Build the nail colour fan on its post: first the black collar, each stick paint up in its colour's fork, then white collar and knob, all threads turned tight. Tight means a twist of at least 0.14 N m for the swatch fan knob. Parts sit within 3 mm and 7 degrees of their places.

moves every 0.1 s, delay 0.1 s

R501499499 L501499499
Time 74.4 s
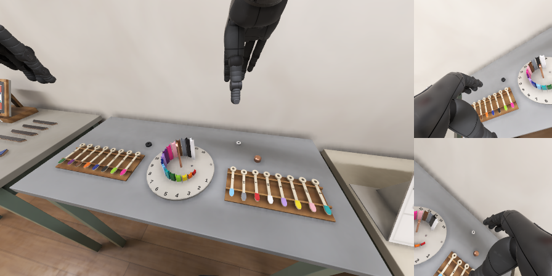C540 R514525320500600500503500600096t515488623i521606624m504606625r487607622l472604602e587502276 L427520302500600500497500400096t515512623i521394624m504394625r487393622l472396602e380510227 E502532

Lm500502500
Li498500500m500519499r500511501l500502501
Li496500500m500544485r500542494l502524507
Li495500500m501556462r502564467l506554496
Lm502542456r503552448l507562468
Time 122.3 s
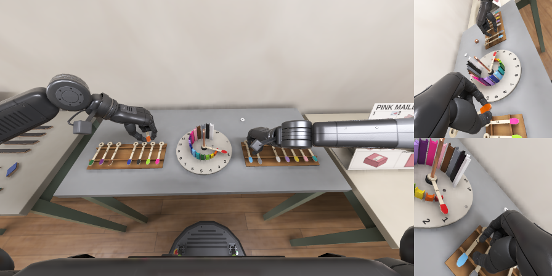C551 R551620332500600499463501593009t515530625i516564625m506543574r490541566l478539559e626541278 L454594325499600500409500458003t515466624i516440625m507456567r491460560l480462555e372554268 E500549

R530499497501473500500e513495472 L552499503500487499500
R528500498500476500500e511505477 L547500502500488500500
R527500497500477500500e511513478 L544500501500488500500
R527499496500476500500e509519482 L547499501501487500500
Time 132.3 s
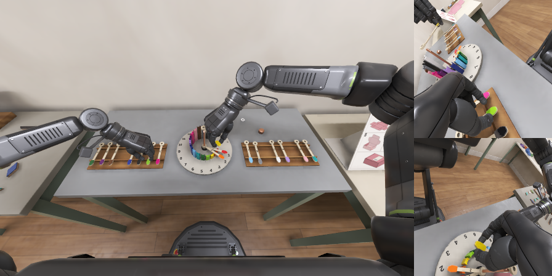C551 R512597323500600500417500445002t515535624i516561625m506544566r490540560l480538555e598537304 L440625324500600500400500504009t515470624i515436625m507457574r491460566l479461560e373560267 E500549

R501502499
R502504499
R502506499
R502506500
R501506500
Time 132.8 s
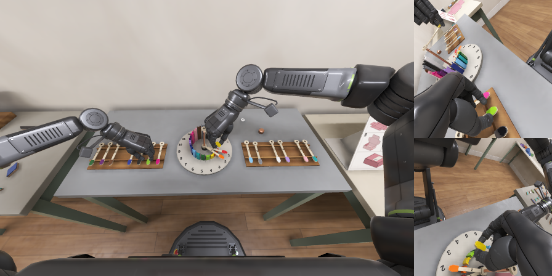C551 R513599323500600500417500445002t515535624i516561625m506544566r490540560l480538555e598537304 L440625324501600500400501504009t515470624i515436625m507457574r491460566l479461560e373560267 E500549

R501504500
R500502499
hold
hold
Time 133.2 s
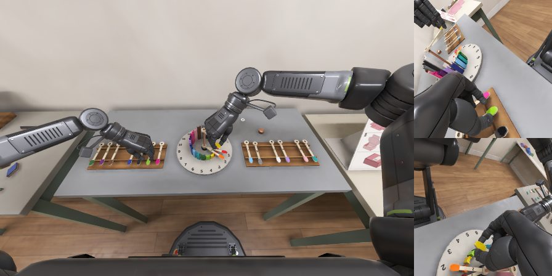C551 R512601323500600500417500445002t515535624i516561625m506544566r490540560l480538555e598539304 L440625324500600500400501504009t515470624i515436625m507457574r491460566l479461560e373560267 E500549

hold
R502510499 Lt500502500i499498500
R502522499
R502530499e497513504
R501530499 L501499499
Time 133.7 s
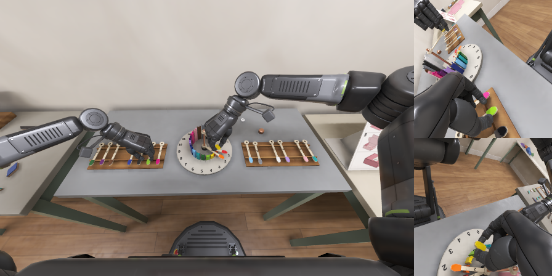C551 R513605323500600500417500445002t515535624i516561625m506544566r490540560l480538555e598541305 L440625324501600500400501504011t515471624i515435625m507457574r491460566l479461560e373560267 E500549

R501529499 L501503499
R501529499 L501508498
R501530499 L501512498
R501529499e496514503 L501511499
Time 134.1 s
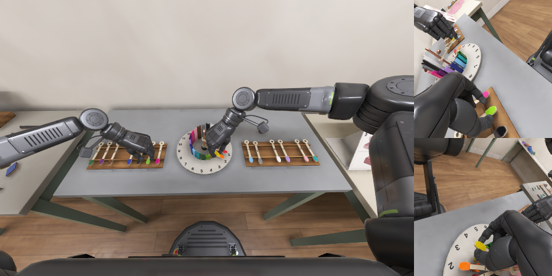C551 R513618323500600500417500445002t515535624i516561625m506544566r490540560l480538555e596548306 L440626323501600500400501504011t515472624i515434625m507457574r491460566l479461560e373561267 E500549

R501522498 L501508499
R501513498 L501504499
R501505498 L501501499
hold
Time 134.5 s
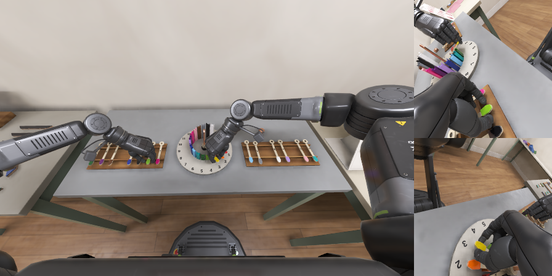C551 R513625323500600500417500445002t515535624i516561625m506544566r490540560l480538555e595551306 L440630323501600500400501504011t515472624i515434625m507457574r491460566l479461560e373562267 E500549

hold
hold
R500499499t501506498i501494498 Lt500495500i500505500
Rt500499500i500499500
Ri500501500 Lt500495500
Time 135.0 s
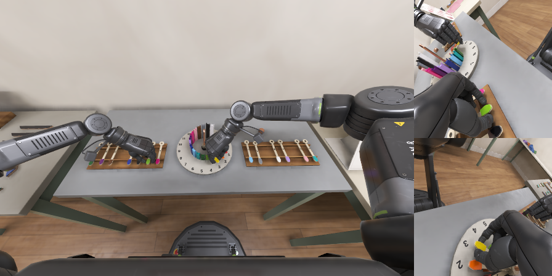C551 R512626323500600500417500445002t515535624i516561625m506544566r490540560l480538555e595551307 L440630323500600500400500504008t515470624i515436626m507457574r491460566l479461560e373562267 E500549

Rt500499500i500502500 Lt500496500i501505500
Rt500499500i500502500 Lt500496500i501505500
Lt501497499i501504499
Rt500499500 Lt501493497i501507497m500500498r499499498l500500498
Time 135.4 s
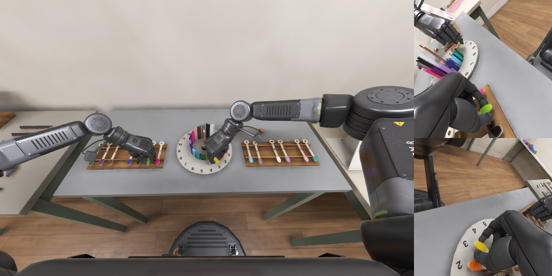C551 R512626323500600500417500445005t514533624i516563625m506544566r490540560l480538555e595551307 L440630323501600500400501504004t515467625i516440626m507457574r491460566l479461560e373562267 E500549

Rt500497500m500500502r500500502l500500501 Lt502488496i502511496m500500497r500500497
Ri499500500m500500505l499501503 Lt501488496m500500497l501500497
Rt501498500r500499503 Lm500500497r500500497
Ri499500500m500500505r500500502l500501503 Li501511496m500500497r500500497l501499497
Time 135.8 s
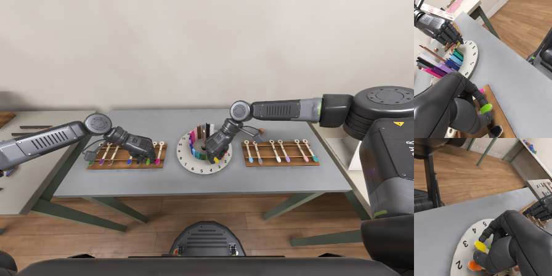C551 R512626323500600500417500445008t514530624i516564625m506543569r490540561l479538557e595551307 L440630323501600500400501504002t515466624i516440625m507457571r491460563l479461557e373562267 E500549

Rm500499503r500500502 Lm500500497
Rm500500502r500500502 Lm500500497r500500497l500500498
Rm500500502r500500502l500500501 Lt502489497m500500497l500500498
Rr500500502 Lr500499498l501501500
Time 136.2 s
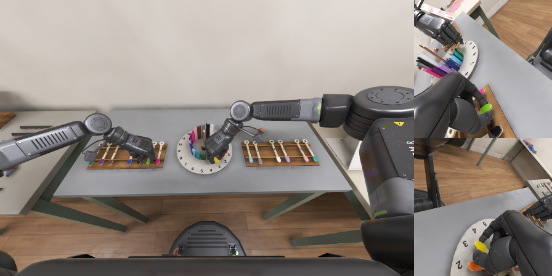C551 R512626323500600500417500445008t515530624i515564625m506543573r490540564l479539559e595551307 L440630323500600500400501504002t515466624i516441625m507457567r491460560l479460554e373562267 E500549

R500499498
hold
Ll501501501
hold
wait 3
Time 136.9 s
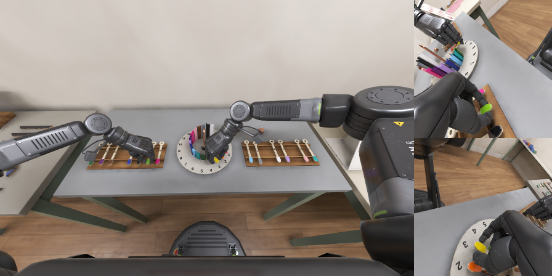C551 R512626323500600500417500445008t515530624i515564625m506543574r490540566l479539560e595551307 L440630323501600500400501504003t515466624i516441625m507457566r491459559l480462555e373562267 E500549

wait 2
R501494499 L500490499
R501489499 L501478499
R501481499 L504459499500498501500
R506478499 L509444499500497501500
R528480500500502500500e523488486 L520436498500494500500
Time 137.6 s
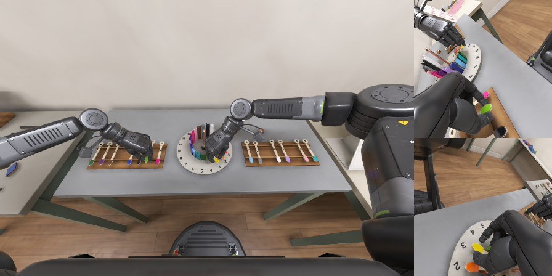C551 R512621323500600500417500445008t515530624i515564625m506543574r490540566l479539560e597548306 L441620323500600500400500502003t515466624i516441625m507457566r491459559l480462555e372558266 E500549

R554487501500504500500e539491475 L532440497500493500500
R574493502500508500500e552496463 L548449496500492500500
R580498502500510500500e553501457 L560462496500492500500e517484531
R580501503500512500500e548504454 L567476496500492500500
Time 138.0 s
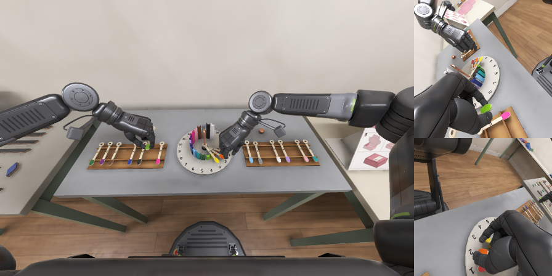C551 R529617324500600500414500449008t515530624i515564625m506543574r490540566l479539560e610546298 L451600323500600500400500495003t515466624i516441625m507457566r491459559l480462555e374554269 E500549

R579502503500512499500e541505454 L570487495500492500500
R578503502500512499500e535505454 L571496495499492500500
R578501502500512499500e529504456 L571497495500492499500
R579502502500512500500e524505458 L569499495500492499500
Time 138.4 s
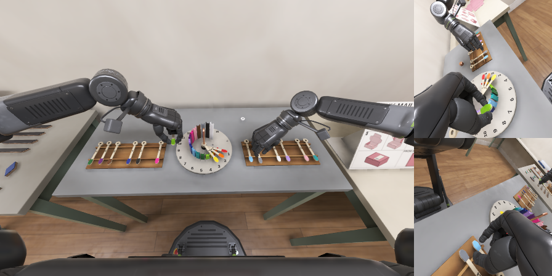C551 R559617325500600500407500464008t515530624i515564625m506543574r490540566l479539560e626547279 L477593321499600500401499484003t515466624i516441625m507457566r491459559l480462555e384548285 E500549

R579503502499511500500e518507465 L564501495500493499500
R579501503500512499500e514506469 L549502496
R578502503500511499500e510504476 L530505497
R575504502500510499500e506503484 L512505499
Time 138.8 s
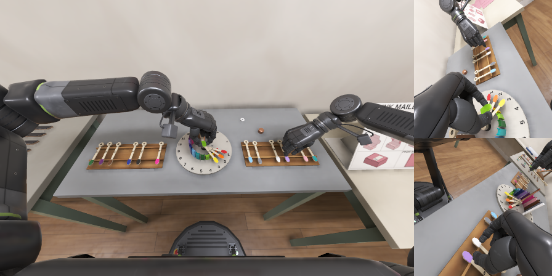C551 R590619326499600500402499479008t515530624i515564625m506543574r490540566l479539560e633550264 L502594320499600499403499476003t515466624i516441625m507457566r491459559l480462555e401544301 E500549

R567505502500508499500 L502505499
R547509501
R528512501500502499500
R510510500
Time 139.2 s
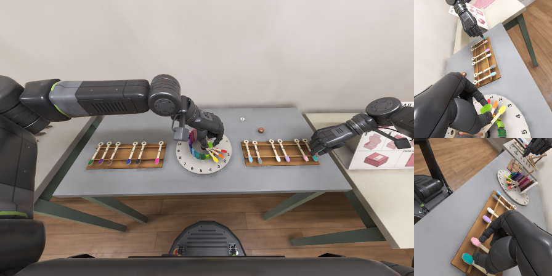C551 R616621327499600500400499490008t515530624i515564625m506543574r490540566l479539560e635551260 L505596320500600500403500476003t515466624i516441625m507457566r491459559l480462555e404544303 E500549

hold
hold
hold
hold
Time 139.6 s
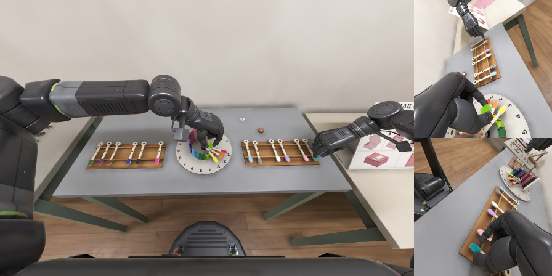C551 R619624327500600500400500491008t515530624i515564625m506543574r490540566l479539560e635552261 L505596320500600500403500476003t515466624i516441625m507457566r491459559l480462555e404544302 E500549

hold
hold
R497498500 L497500499
R496498500
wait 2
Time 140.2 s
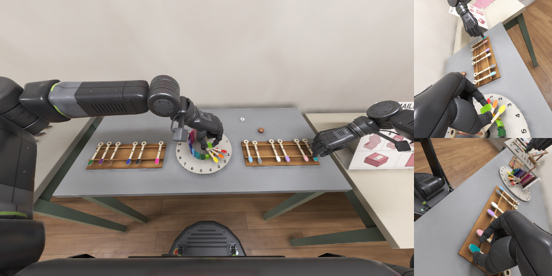C551 R618624327500600500400500491008t515530624i515564625m506543574r490540566l479539560e635552261 L504596320500600500403500476003t515466624i516441625m507457566r491459559l480462555e403545302 E500549

hold
L500502500
L500505501
L500507501
L499506500
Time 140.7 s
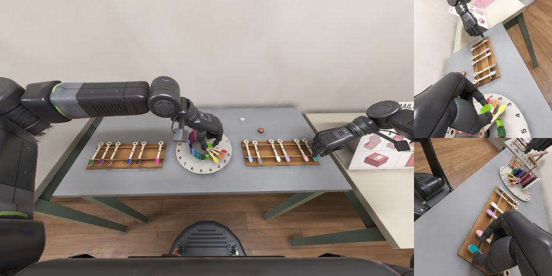C551 R618624327500600500400500491008t515530624i515564625m506543574r490540566l479539560e635552261 L505597320500600500403500476003t515466624i516441625m507457566r491459559l480462555e404546303 E500549

L499505500
L499504499
L499502499
hold
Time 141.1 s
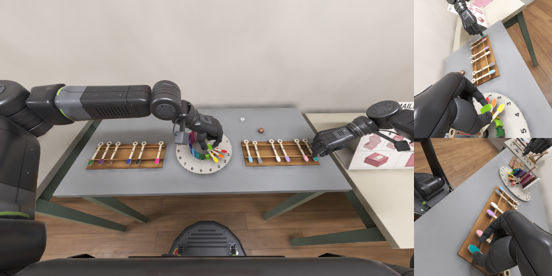C551 R618624327500600500400500491008t515530624i515564625m506543574r490540566l479539560e635552261 L505599320500600500403500476003t515466624i516441625m507457566r491459559l480462555e404547303 E500549

hold
L498514499
L498528499500501500500
L497538499500502500500
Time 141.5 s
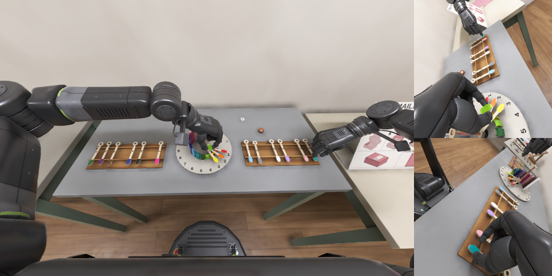C551 R618624327500600500400500491008t515530624i515564625m506543574r490540566l479539560e635552262 L505601320500600500403500476003t515466624i516441625m507457566r491459559l480462555e404548303 E500549

L498537500
L498537500
L499536499
L499526498e502512500
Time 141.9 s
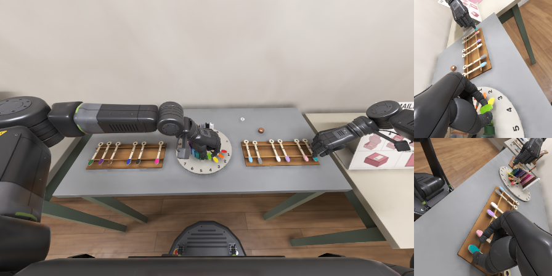C551 R618624327500600500400500491008t515530624i515564625m506543574r490540566l479539560e635552261 L504618320500600499403500477003t515466624i516441625m507457566r491459559l480462555e404558303 E500549

L499516498
hold
L499502499
hold
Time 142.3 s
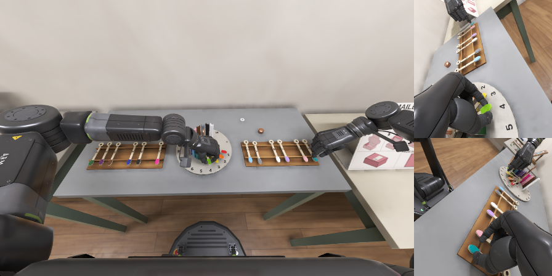C551 R618625328500600500400500491008t515530624i515564625m506543574r490540566l479539560e635552262 L504624320500600500403500477003t515466624i516441625m507457566r491459559l480462555e405561303 E500549

hold
Lt501494498i501505498l500501500
Lt499500500i500501500l500500501
Lt500501500i500499500l500499500
Lt500502500i500499500l500499500
Lt501502500i500498500
hold
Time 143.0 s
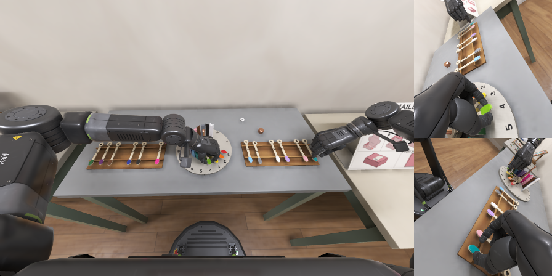C551 R618624328500600500400500491008t515530624i515564625m506543574r490540566l479539560e635552262 L504624320500600500403500477005t515468624i516439625m507457566r491459558l479461555e405561303 E500549

Lt500501500
Lm500500502r500500502l500500502
Li499499500m500499504r500501504l500500503
Lm500500504
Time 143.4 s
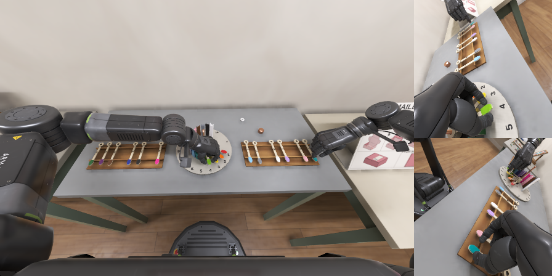C551 R618624328500600500400500491008t515530624i515564625m506543574r490540566l479539560e635552262 L504624320500600500403500477007t515470624i516437625m507457567r491459559l479461556e405561303 E500549

Lr500502503l500500503
Lt500501500m499500502r499500502
Lm499499503r499500502
Lm499500502
L499495499m500500502r500500502
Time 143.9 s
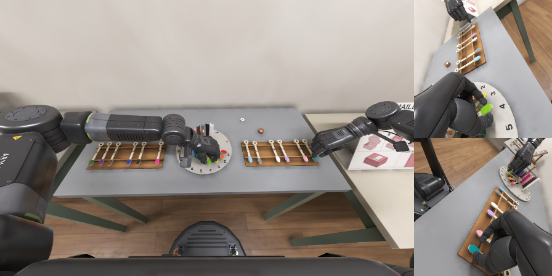C551 R618624328500600500400500491008t515530624i515564625m506543574r490540566l479539560e635552262 L504624320500600500403500477009t515470624i515436625m506456571r490460564l479462559e405561303 E500549

L499490499m500500502
L499481499m500500502
L494477499m500500502r500499501
L471480500501501500500
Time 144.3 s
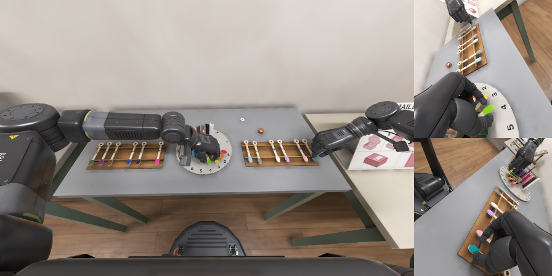C551 R618624328500600500400500491008t515530624i515564625m506543574r490540566l479539560e635552262 L504620320500600500403500477009t515470624i515436625m506456574r490461566l479462559e404558303 E500549

L445488500500502500500
L425494501500504500500
L420498500500505500500e447498448
L418501500500506500500e453499445
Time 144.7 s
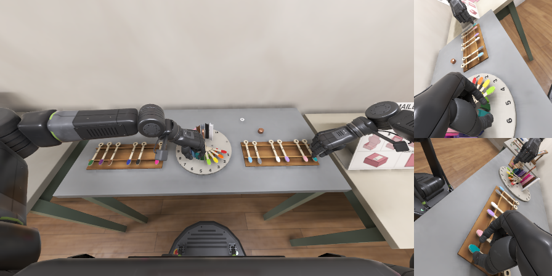C551 R618624328500600500400500491008t515530624i515564625m506543574r490540566l479539560e635552262 L483616321500600500402500481009t515470624i515436625m506457574r490460566l479462559e385556287 E500549

L420503500499506500500e461500446
L418504501499506500500e467502446
L419503501500506501500e475501451
L419503501500506501500e481501456
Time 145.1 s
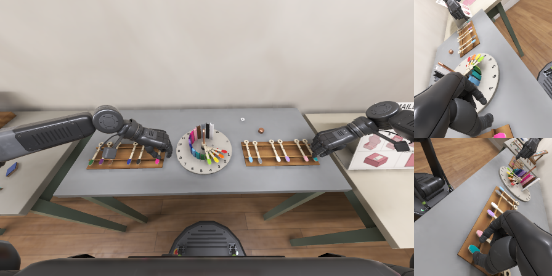C551 R619624327500600500400500491008t515530624i515564625m506543574r490540566l479539560e635552262 L456616321501600500401501487009t515470624i515436625m506457574r490460566l479462559e374556271 E500549

L419503501500506501500e486499463
L417504501499506500500e490498470
L417504501500506500500e493497477
L418503502500506500500
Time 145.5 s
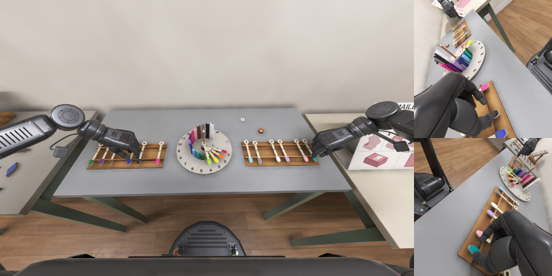C551 R619624328500600500400500491008t515530624i515564625m506543574r490540566l479539560e635552262 L425618321500600500400500495009t515470624i515436625m506457574r490460566l479462559e368556255 E500549

L419504501500506501500
L421506502500505501500
L427509501499504501500
L448512501
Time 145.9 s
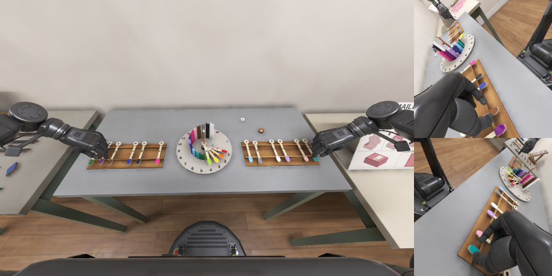C551 R619624328500600500400500491008t515530624i515564625m506543574r490540566l479539560e635552262 L394619321501600501400501502009t515470624i515436625m506457574r490460566l479462559e367556251 E500549

L470514501
L490510501500501502500
L497505501
hold
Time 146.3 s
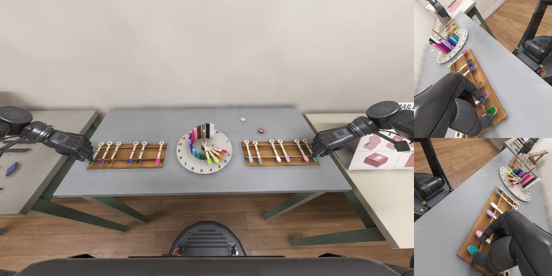C551 R619624327500600500400500491008t515530624i515564625m506543574r490540566l479539560e635552262 L379624321501600500400501504009t515470624i515436625m506457574r490460566l479462559e368557254 E500549

hold
hold
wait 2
L501499501
hold
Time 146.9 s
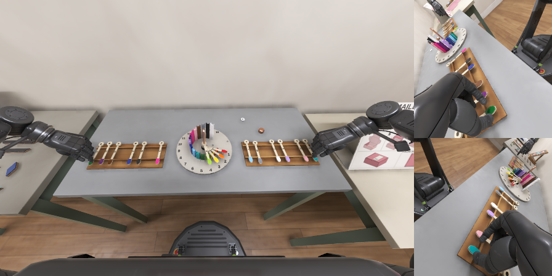C551 R619624327500600500400500491008t515530624i515564625m506543574r490540566l479539560e635552262 L379624322500600500400500504009t515470624i515436625m506457574r490460566l479462559e368557254 E500549

L501499500
hold
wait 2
L501504500t500502500i500498500
L501509500
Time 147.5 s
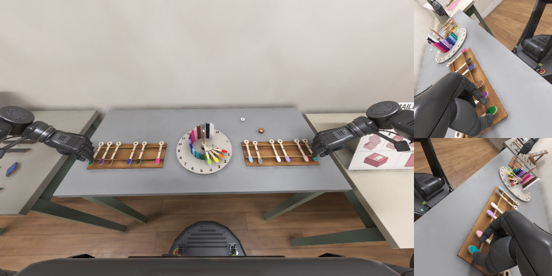C551 R619624328500600500400500491008t515530624i515564625m506543574r490540566l479539560e635552262 L379624322500600500400500504009t515470624i515436625m506457574r490460566l479462559e368557254 E500549

L501512500
L500511500
L500508500
L500505500
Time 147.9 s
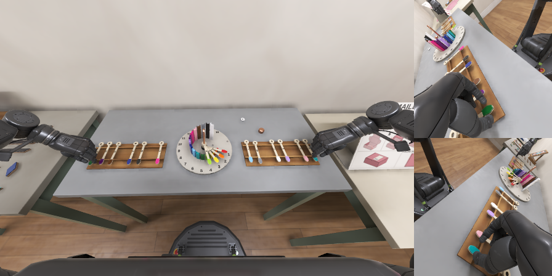C551 R619624327500600500400500491008t515530624i515564625m506543574r490540566l479539560e635552262 L380629322500600500400500504012t515472624i515435625m506456574r490460566l479462559e368559255 E500549

hold
hold
L500499499
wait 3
Lt500497500i500503500
Lt500495500i500505500
Li500505500
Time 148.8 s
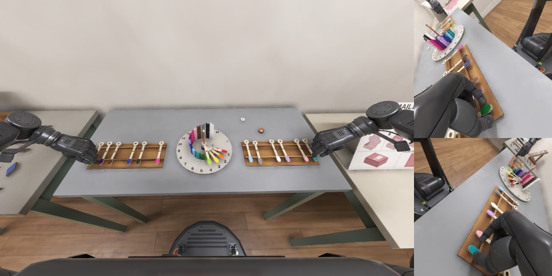C551 R619624327500600500400500491008t515530624i515564625m506543574r490540566l479539560e635552262 L380630322500600500400500504011t515472624i515435625m506456574r490460566l479462559e368559256 E500549

Lt500496500i501506500
Lt500496500i501506500
Lt500498499i500503499
Lt501493498i501507497m500500498r500500498l500499499
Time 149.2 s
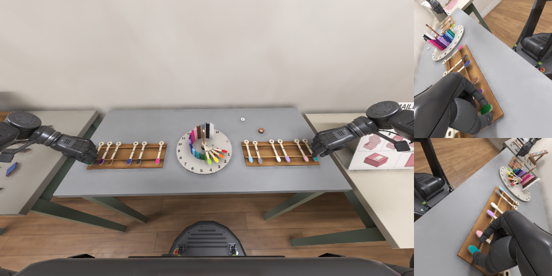C551 R619624327500600500400500491008t515530624i515564625m506543574r490540566l479539560e635552262 L380630322500600500400500504005t515468625i516440626m506456574r490460566l479462559e368559256 E500549

Lt501489496i502511495m500500497r500500497l501500497
Lt501488496l501499497
Lt501488496m500500497r500500497
Lm500500497r500500497l501499497
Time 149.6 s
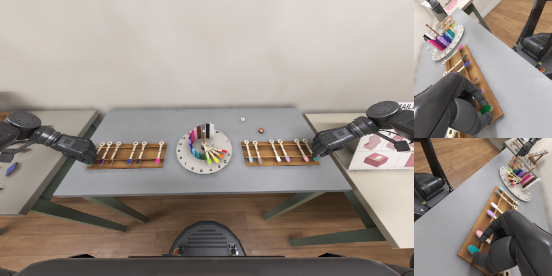C551 R619624327500600500400500491008t515530624i515564625m506543574r490540566l479539560e635552262 L380630322500600500400500504003t515467624i516442625m506456572r490460564l479461557e368559256 E500549

Lt501489497i501511497m500500497
Lm500500497r500500497l500500498
Lm500500497r500500497l500500498
Ll501501500
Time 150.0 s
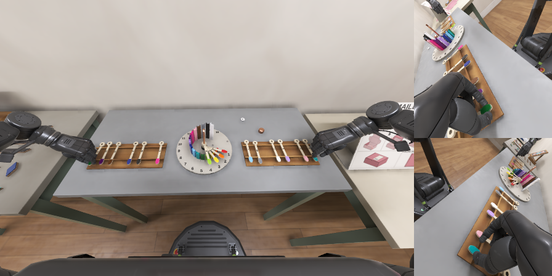C551 R619624327500600500400500491008t515530624i515564625m506543574r490540566l479539560e635552262 L380630322500600500400500504003t515467624i516441626m506456568r490460560l479460554e368559256 E500549

Li502511496
hold
Ll501501501
hold
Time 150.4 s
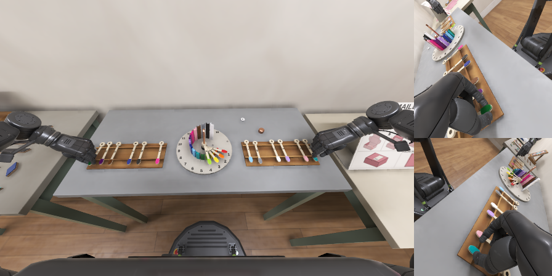C551 R619624327500600500400500491008t515530624i515564625m506543574r490540566l479539560e635552262 L380630322500600500400500504003t515467624i516442625m506456567r490460559l480461554e368559256 E500549

hold
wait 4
L500490500
L501477500
L504457500
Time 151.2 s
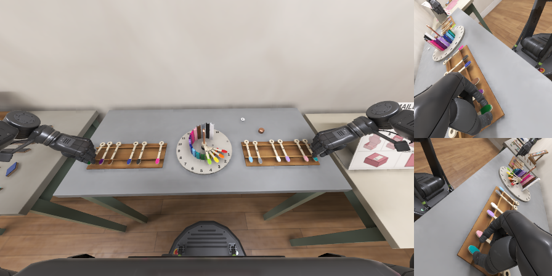C551 R619624327500600500400500491008t515530624i515564625m506543574r490540566l479539560e635552262 L380626322500600500400500504003t515467624i516442625m506456567r490460559l480462554e368558255 E500549

L510442499
L524435499
L539439498e497486493
L556453498500501500500
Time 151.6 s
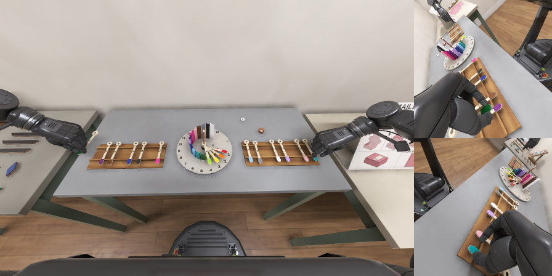C551 R619624328500600500400500491008t515530624i515564625m506543574r490540566l479539560e635552262 L386606322500600500400500504003t515467624i516442625m506456567r490460559l480462554e367555252 E500549

L566466498
L573481498499501499500
L576488498499501499500
L577495498
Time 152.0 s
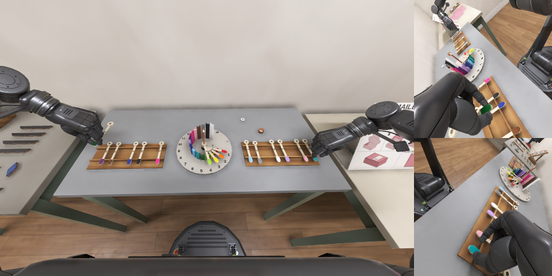C551 R619624328500600500400500491008t515530624i515564625m506543574r490540566l479539560e635552262 L411594321499600500400499505003t515467624i516442625m506456567r490460559l480462554e367552252 E500549

L578498498500501499500e509495529
L577501498500501499500
L577500498
L577500498501501499500
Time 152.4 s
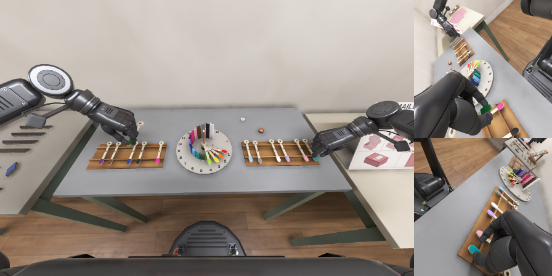C551 R619624327500600500400500491008t515530624i515564625m506543574r490540566l479539560e635552262 L441593321499600500400499507003t515467624i516442625m506456567r490460559l480462554e370550263 E500549

L576500498
L577500498500502499500e533494550
L577500498e540490551
L576500499e546490550
